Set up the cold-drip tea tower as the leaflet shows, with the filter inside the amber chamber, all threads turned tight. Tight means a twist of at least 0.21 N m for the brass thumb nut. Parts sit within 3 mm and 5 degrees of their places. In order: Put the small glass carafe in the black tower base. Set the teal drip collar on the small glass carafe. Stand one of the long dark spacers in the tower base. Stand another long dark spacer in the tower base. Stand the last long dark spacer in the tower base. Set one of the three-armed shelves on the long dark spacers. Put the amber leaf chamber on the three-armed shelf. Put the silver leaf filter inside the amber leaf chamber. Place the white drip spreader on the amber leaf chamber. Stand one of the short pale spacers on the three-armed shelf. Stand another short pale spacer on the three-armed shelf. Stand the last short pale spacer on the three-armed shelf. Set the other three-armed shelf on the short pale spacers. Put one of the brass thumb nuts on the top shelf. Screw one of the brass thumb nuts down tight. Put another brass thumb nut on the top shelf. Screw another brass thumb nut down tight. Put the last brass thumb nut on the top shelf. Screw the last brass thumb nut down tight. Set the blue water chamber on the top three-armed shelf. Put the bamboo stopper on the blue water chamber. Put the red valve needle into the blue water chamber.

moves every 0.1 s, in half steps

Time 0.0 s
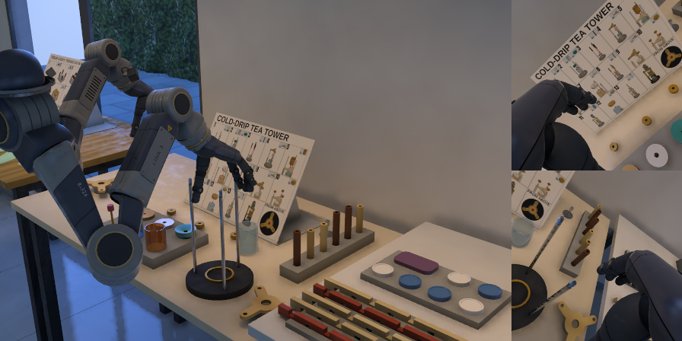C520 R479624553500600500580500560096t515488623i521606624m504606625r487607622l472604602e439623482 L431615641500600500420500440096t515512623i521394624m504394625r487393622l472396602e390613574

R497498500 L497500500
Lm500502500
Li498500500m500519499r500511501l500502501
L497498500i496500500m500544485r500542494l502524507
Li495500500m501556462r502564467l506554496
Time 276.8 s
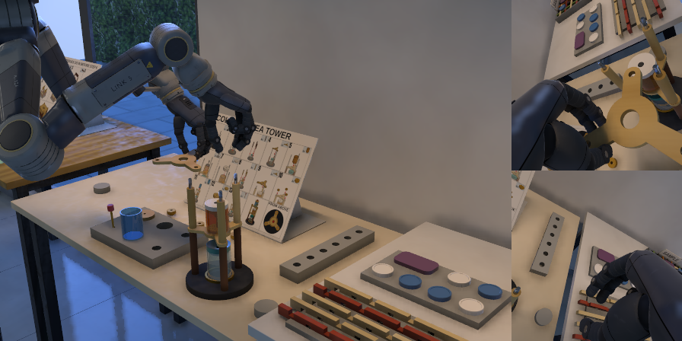C520 R485594541499600500587501549025t515527624i524567626m507567626r490540566l479539560e402580500 L461620609499600501411499546018t515469624i523436625m506436625r490457556l478458551e377601663

L563458425498530499500e598440486
L565460423497528498500e591436476
L565466423497526498500e580434464
L561478425498526499500
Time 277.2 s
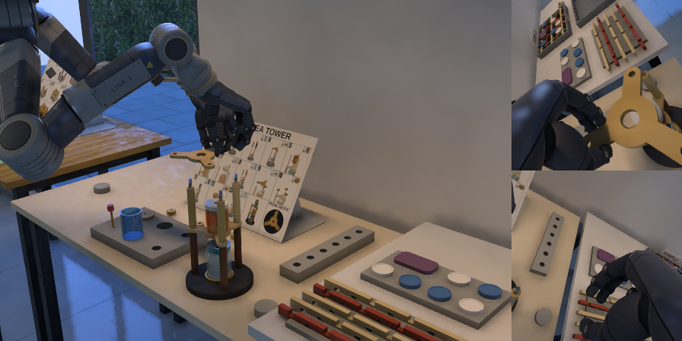C520 R485594541499600500587501549025t515527624i524567626m507567626r490540566l479539560e402580500 L475613592499600501423499564018t515469624i523436625m506436625r490457556l478458551e397588657

L550508440498522499500
L533540460497516498500
L516550482497510498500
L505544496
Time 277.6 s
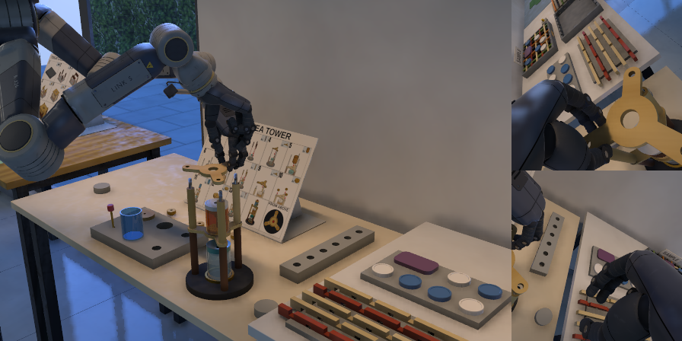C520 R485594541499600500587501549025t515527624i524567626m507567626r490540566l479539560e402580500 L482620584499600500430499572018t515469624i523436625m506436625r490457556l478458551e404580649

L499526502498502499500
hold
hold
hold
L499504504498498499500
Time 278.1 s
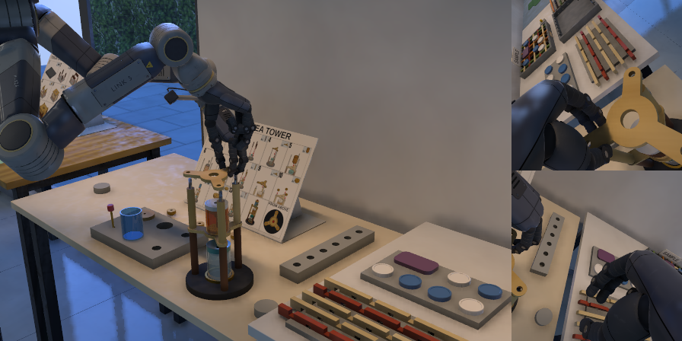C520 R485594541499600500587501549025t515527624i524567626m507567626r490540566l479539560e402580500 L482623584500600500431500572018t515469624i523436625m506436625r490457556l478458551e403581649

L500506507496498499500
L499508509494500501500
L500506507494500501500
L499504504
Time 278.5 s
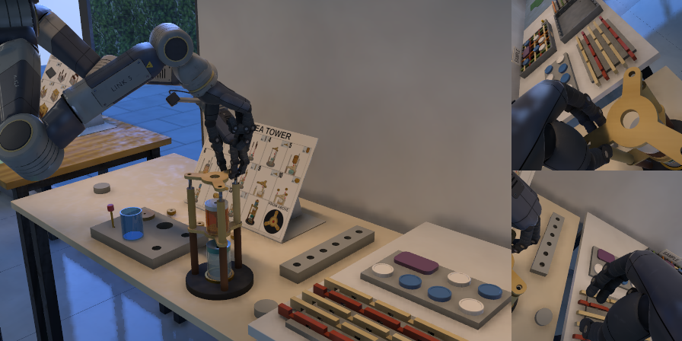C520 R485594541499600500587501549025t515527624i524567626m507567626r490540566l479539560e402580500 L483624585499600497431502572018t515469624i523436625m506436625r490457556l478458551e402582650

hold
Lt503474490i498516494
hold
hold
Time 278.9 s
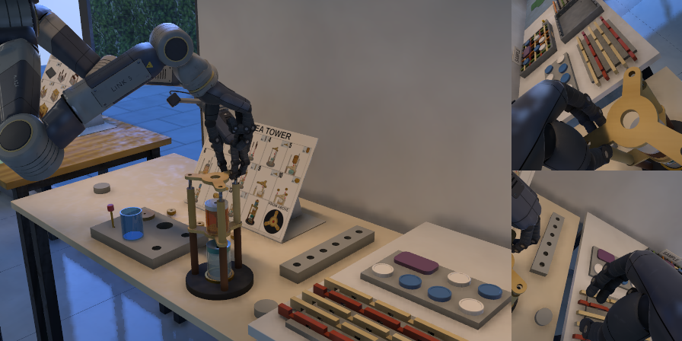C520 R485594541499600500587501549025t515527624i524567626m507567626r490540566l479539560e402580500 L483625585499600496430502572018t515469624i523436625m506436625r490457556l478458551e402582650

hold
L496496502
hold
L496496502
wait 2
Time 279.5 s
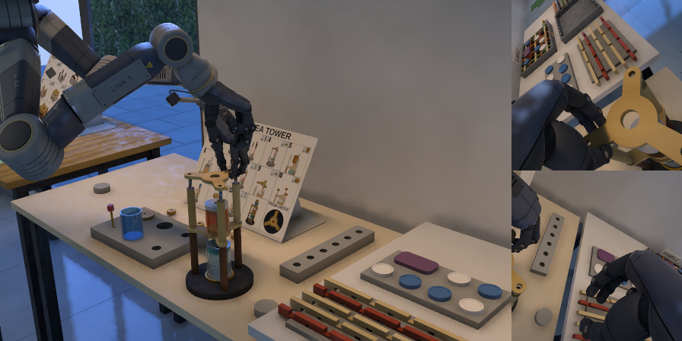C520 R485594541499600500587501549025t515527624i524567626m507567626r490540566l479539560e402580500 L483624585499600496430502572018t515469624i523436625m506436625r490457556l478458551e402582650

hold
L497500500
L497504500
L497504500
L497506500
